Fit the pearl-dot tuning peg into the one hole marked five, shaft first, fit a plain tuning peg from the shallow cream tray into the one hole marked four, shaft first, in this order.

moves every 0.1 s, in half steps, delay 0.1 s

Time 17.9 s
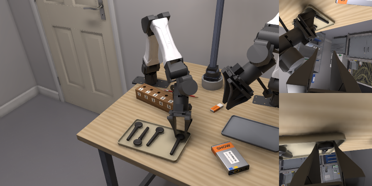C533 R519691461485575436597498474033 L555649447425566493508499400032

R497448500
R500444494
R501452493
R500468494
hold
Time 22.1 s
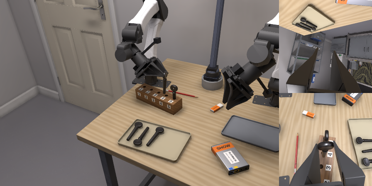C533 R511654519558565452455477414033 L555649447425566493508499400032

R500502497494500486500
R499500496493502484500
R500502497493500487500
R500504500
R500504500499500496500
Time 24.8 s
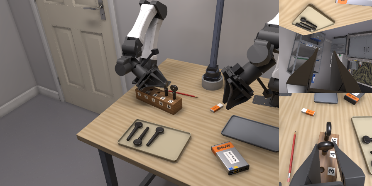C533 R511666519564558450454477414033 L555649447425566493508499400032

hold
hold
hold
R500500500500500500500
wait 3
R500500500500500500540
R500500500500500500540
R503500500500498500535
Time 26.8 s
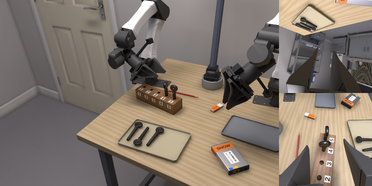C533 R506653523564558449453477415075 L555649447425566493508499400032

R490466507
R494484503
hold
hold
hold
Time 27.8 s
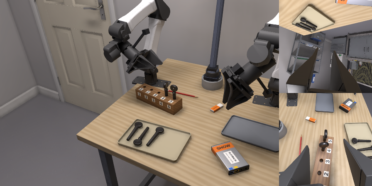C533 R504645525565557449453477415075 L555649447425566493508499400032

hold
hold
hold
hold
hold
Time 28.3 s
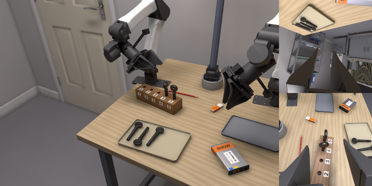C533 R504645525565557449453477415075 L555649447425566493508499400032

done
